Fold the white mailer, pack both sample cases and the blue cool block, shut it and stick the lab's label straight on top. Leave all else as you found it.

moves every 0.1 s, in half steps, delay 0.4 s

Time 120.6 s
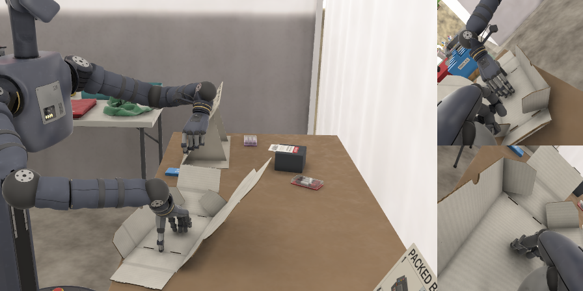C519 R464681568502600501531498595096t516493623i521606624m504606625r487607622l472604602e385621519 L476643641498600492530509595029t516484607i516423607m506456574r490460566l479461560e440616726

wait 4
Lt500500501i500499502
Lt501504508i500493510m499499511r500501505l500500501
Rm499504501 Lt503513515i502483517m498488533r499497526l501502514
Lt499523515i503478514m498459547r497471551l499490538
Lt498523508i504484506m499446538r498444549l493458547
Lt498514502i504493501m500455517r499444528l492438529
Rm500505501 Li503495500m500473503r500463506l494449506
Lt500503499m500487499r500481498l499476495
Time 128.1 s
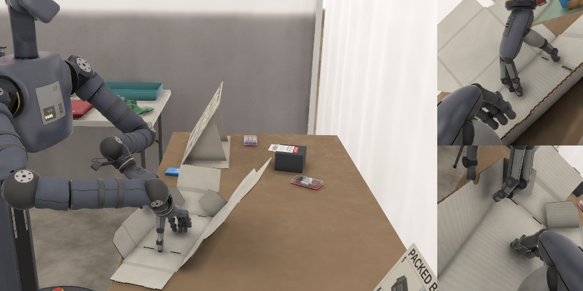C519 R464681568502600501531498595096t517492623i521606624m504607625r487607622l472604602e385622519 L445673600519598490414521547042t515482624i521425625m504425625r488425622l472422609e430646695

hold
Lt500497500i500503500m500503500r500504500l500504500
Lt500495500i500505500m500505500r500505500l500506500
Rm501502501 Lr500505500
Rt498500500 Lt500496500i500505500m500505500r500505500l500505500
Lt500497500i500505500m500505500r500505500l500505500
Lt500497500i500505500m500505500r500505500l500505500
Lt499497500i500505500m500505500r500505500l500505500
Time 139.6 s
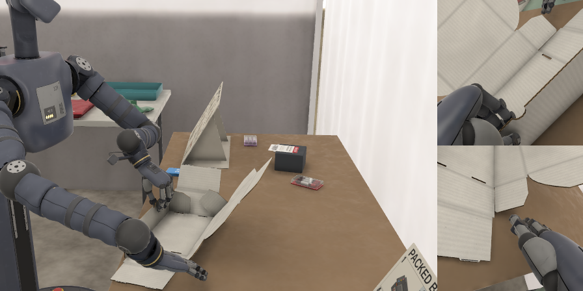C519 R467681503498600498569503572030t555603575i527644597m504653602r482644597l461621588e385614515 L453671597504600498413504549000t514460623i521446624m503450625r488452622l472449609e435641689

R510524545497496502500
R506522540
R502514530500494503500
R487488517498480501500e496488491
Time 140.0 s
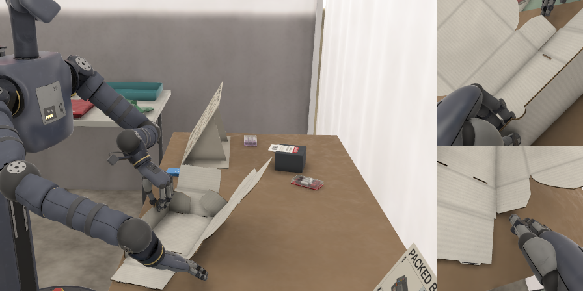C519 R468682506497600497568504573030t555603575i527644597m504653602r482644597l461621588e385615516 L453671597504600498413504549000t515460623i521446624m503450625r487452621l472449609e435641689

R475462513500464500500
R468454521500462500500
R468460535500472500500
R470470544500490500500
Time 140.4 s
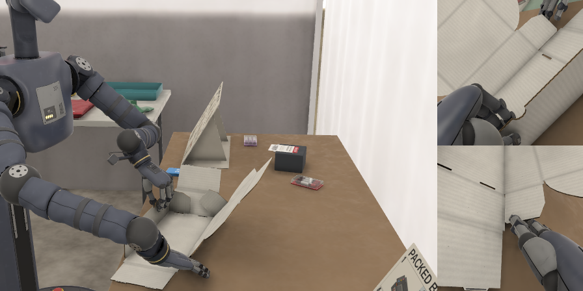C519 R469686514496600495566506575030t555603575i527644597m504653602r482644597l461621588e385618517 L453671597504600498413504549000t515460623i521446624m503450625r487452621l472449609e435641689

R467480551501506502500
R469488557501516502500
R473490559501522502500
R477492561501528502500m502501499
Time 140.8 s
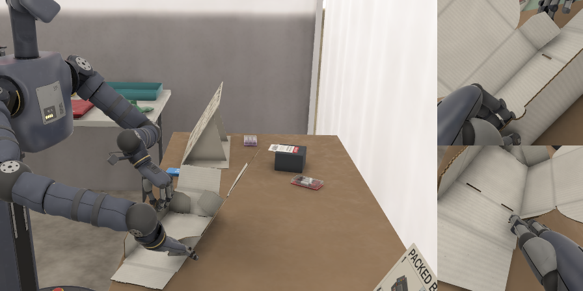C519 R463678519498600493547507588030t555603575i526643598m504653602r482644597l461621588e380614512 L453671597503600498413504549000t515460623i521446624m503450625r487452621l472449609e435641689

R484496563500532503500e472486485
R493500566498536504500
R505502565496538505500l500499500
R513510562496536505500
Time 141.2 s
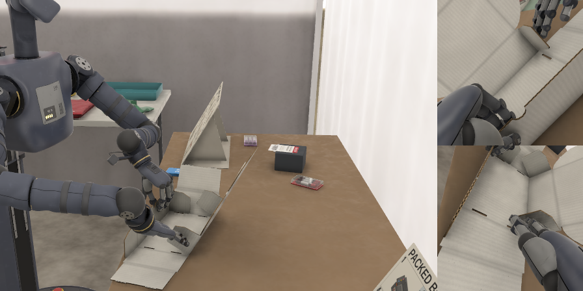C519 R457674528497600493553507584030t555603575i527643597m503652603r482644597l461621588e370612507 L453671597504600498413504549000t515460623i521446624m503450625r487452621l472449609e435641689

R522514558496532505500
R523514545496524505500m501501499l499504495
R519512530498516504500
R512508516500508503500l499504495
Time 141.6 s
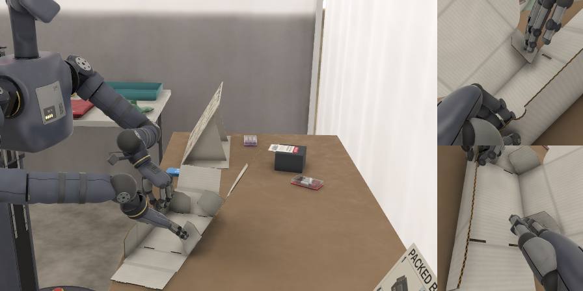C519 R454674543492599493574511566030t555603575i527644597m504653602r482644597l461621588e367611505 L453671597504600498413504549000t515460623i521446624m503450625r487452621l472449609e435641689

hold
Rr500499501
Rm499500500r500501500
Rr500501500
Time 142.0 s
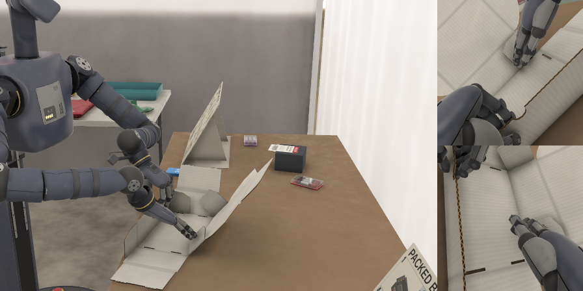C519 R457676553488599492585514551030t555603575i527644597m505654602r482644597l461620589e373613509 L453671597504600498413504549000t515460623i521446624m503450625r487452621l472449609e435641689

hold
hold
hold
hold
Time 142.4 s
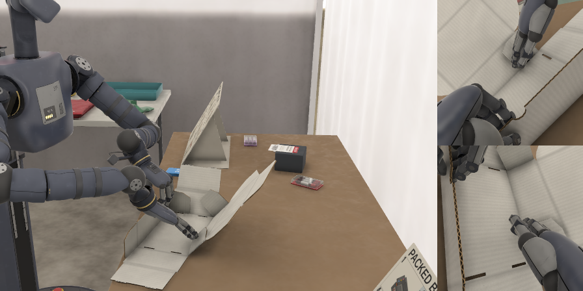C519 R458676554487599493585515550031t555603575i527644597m505654601r482644598l461620588e374613509 L453671597504600498413504549000t515460623i521446624m503450625r487452621l472449609e435641689

R499500496500498500500r500500499
R487490468500484497500m499499500
R473482435504468495500r500499500 Lt500479491i499508497m502513492
R479484412507456493500m499499500r500500501
R492494407507452493500m499500500 Lm502512493
R509504407505462496500m500501500 Lm499510495
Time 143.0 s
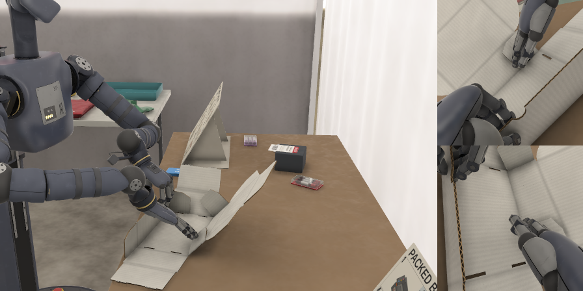C519 R457676554488599492584514552031t555603575i527644597m505654601r482645597l461620588e374613509 L453671597504600498413504549000t515460623i521446624m503450625r487452621l472449609e435641689

R510512411504476499500r500500499 Lm500511494
R480508424506498508500r500502498 Lm503514491
R437500437507514517500e456480480
R398496455511520526500r500501498
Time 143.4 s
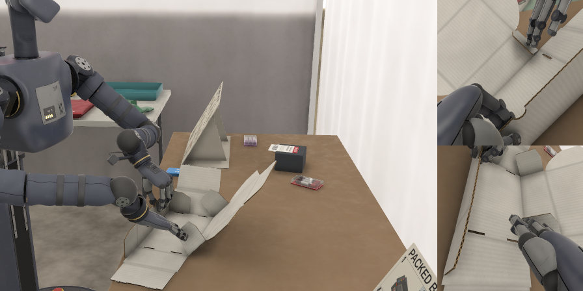C519 R454673535495600494565508576030t555603575i527644597m504653601r482645598l461621588e366611505 L453671597504600498413504549000t515460623i521446624m503450625r487452621l472449609e435641689

R378496474516516533500r500502498 Lm500511494
R373496488517516537500
R380494498518520539500r500501498
R402490524518532542500r500502498 Lt501479491m502514492
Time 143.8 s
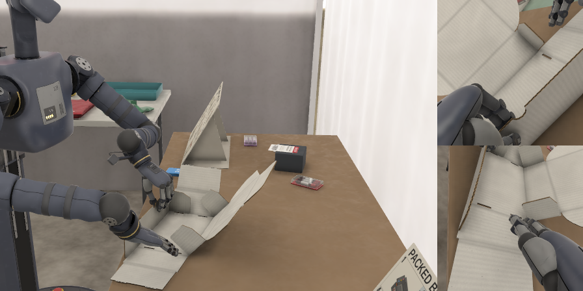C519 R446674520487599499565509576030t555603575i527644597m504654602r482645598l461621588e364610504 L453671597504600498413504549000t515460623i521446624m505449625r487452621l472449609e435641689

R423484550519544543500
R435482564518552546500r500501498
R439482566516550543500r500502498 Lm500511494
R459490566511534529500 Lm499510494
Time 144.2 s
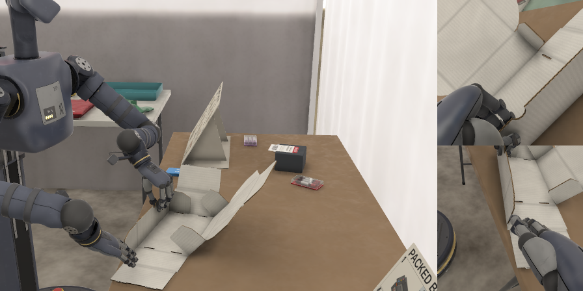C519 R419672519463592515572518567030t555603575i527644597m504654602r483644599l461621588e348605500 L453671597504600498413504549000t514460623i521446624m502450625r487452621l472449609e435641689

R486496567507516513500 Lm498509495
R510500565e512500499
R524502561 Lm499510494
R539506548 Lm500512493
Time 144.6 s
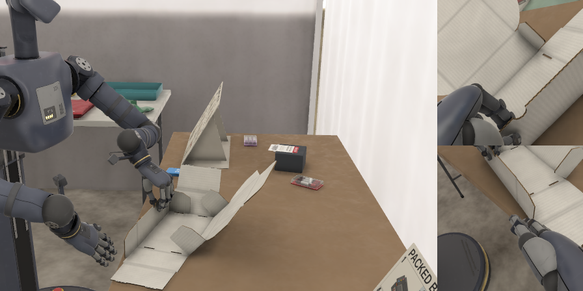C519 R404668533447574541583535543030t555603575i527644597m504654602r483644599l461621588e337599498 L453671597504600498413504549000t516460623i521446624m508449625r487452621l472449609e435641689

R548510529 L503512500
R550510491500494500500
R545508460500490500500
R544508448500488500500r500499500
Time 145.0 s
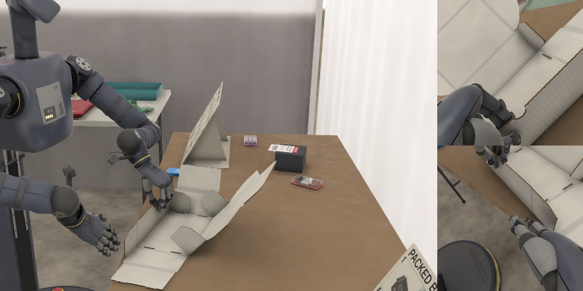C519 R406668547447572544584537540030t555603575i527644597m504654602r483645597l461621588e338599498 L453671597504600498413504549000t515460623i521446624m505449625r487452621l472449609e435641689

R549508452500486500500r499500499
R558508468500484500500r499502498l500499500
R567508484500482500500r499503497
R568506503499480498500
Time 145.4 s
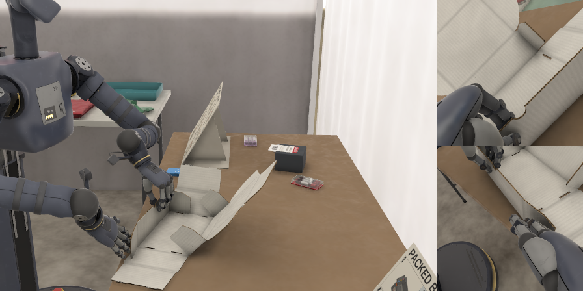C519 R414669546445572542582537543030t555603575i527644597m504654602r483645598l461621588e347605500 L453671597504600498413504549000t515459623i521446624m506449625r487452621l472449609e435641689

R566506519499478498500r500502497l499504495
R557502538498480504500m499502497r500501499 L498514501
R544498554497482507500m500500499r500499500
R521494564497482510500e553498526
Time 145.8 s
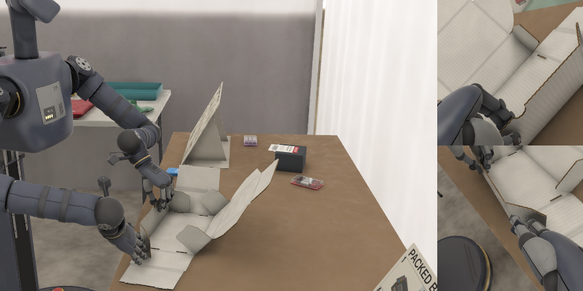C519 R428671538439572535575537554029t555603575i527644597m505652604r482645598l461619590e361610503 L453671597504600498413504549000t516459623i521445624m506449625r487452620l472449609e435641689

R502490565497482510500i501501498m500500501r500499501
R490490551497486507500i501501498
R486492535499490506500 L501512502
R487496517i501500500m500500499
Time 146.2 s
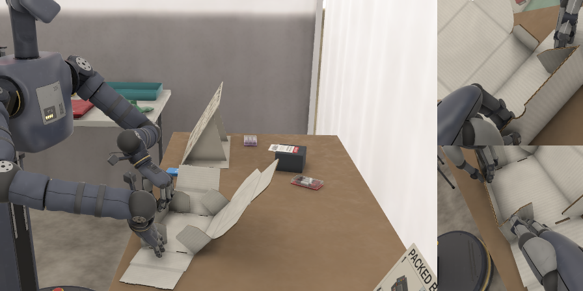C519 R438671547433570525566540564030t555603575i526643598m504654601r482645597l461621588e377613510 L453671597504600498413505548000t516459623i521445624m506449625r487452620l472449609e435641689

Rm500501498
R500502500
Rm500501498
Ri501499501m500502497
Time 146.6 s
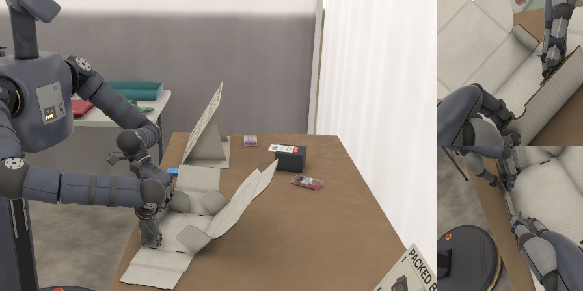C519 R436669556428567517557544569031t555603575i526644595m504654602r482645597l461621588e382612513 L453671597504600498413504549000t516459623i521445624m506449625r487452620l472449609e435641689

Ri501499502
Rm500503497
hold
Ri501500500m500503496
Ri501499501m500502497 Lt500480491m499513492
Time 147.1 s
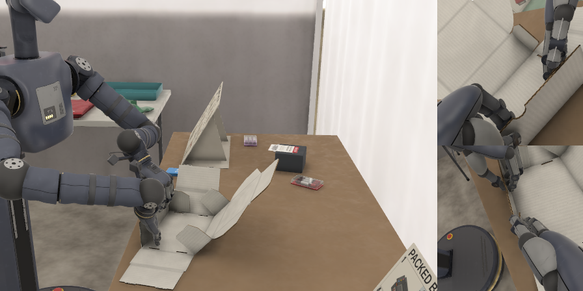C519 R435669556428567517557544569029t555603575i526644596m504651605r482645597l461621588e382612513 L453671597504600498413504549000t516459623i521445624m506449625r487452620l472449609e435641689

R500500500m500500499
Ri501499501m500499501
R500500500i501500500
hold
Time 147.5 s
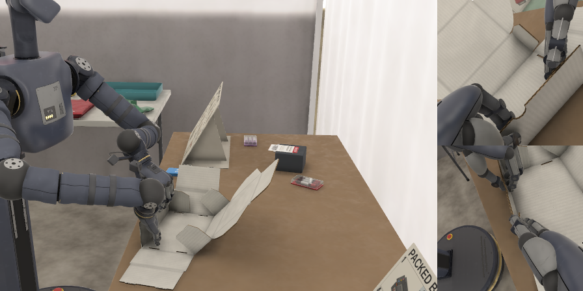C519 R435669556428567517557544569031t555603575i527644597m504654602r482645597l461621588e382612513 L453671597504600498413504549000t516459623i521445624m506449625r487452620l472449609e435641689

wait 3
Rl500499500 Li499510496r501500500
Ri502499501
hold
R502502496500500500500l499504495
R512508469502508496500i502498501
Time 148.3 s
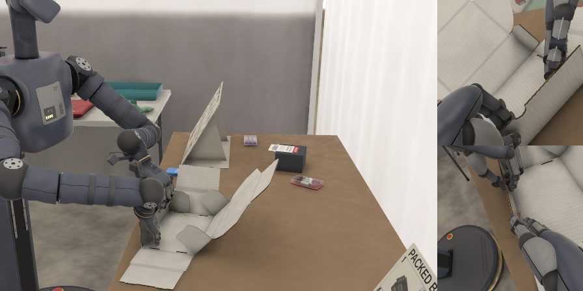C519 R435669556428567517557544569031t555603575i527644596m504653602r482645597l461621588e382612513 L453671597504600498413504549000t516459623i521445624m505449625r487453620l472449609e435641689

R517514438503516490500i501498501
R500516421502522489500
R474508423502522489500i499500500
R449496433506520491500
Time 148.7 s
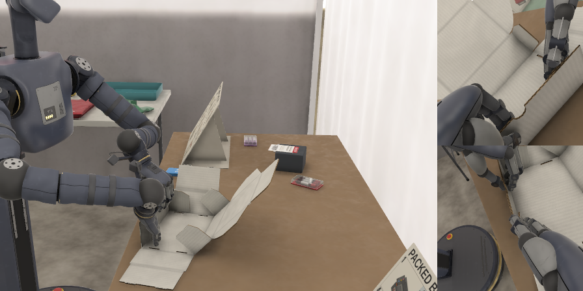C519 R435669556428567518558544569030t555603575i528644596m504653602r482645597l461619590e382612513 L453671597504600498413504549000t516459623i520445624m505449625r488452620l472449609e435641689

R443484438509514489500i499501500e419474462
R466482421519492482500e458486483
R497484404527472473500
R513490412527466476500 Lt499480491m500514491r499499500
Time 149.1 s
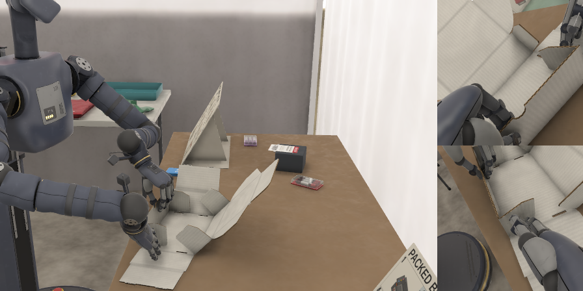C519 R435671542436571528569538561029t555603575i528642597m504653602r482645597l461621588e373612508 L453671597504600498413504549000t516459623i520445624m505449625r488452620l472449609e435641689

R515492432520474480500
R508494463512484489500 Lt499481492i501509497r500501500
hold
R502500499
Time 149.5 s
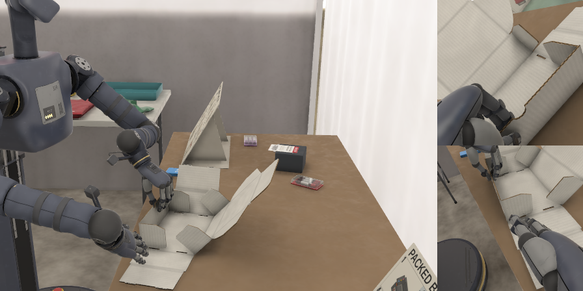C519 R428668523445576536570517570030t555603575i527643597m504653602r482645597l461621588e365610504 L453671597504600498413504549000t516459623i520445624m505449625r488452620l472449609e435641689

hold
hold
Rl500500499
Rt512494502i499499502m500499501
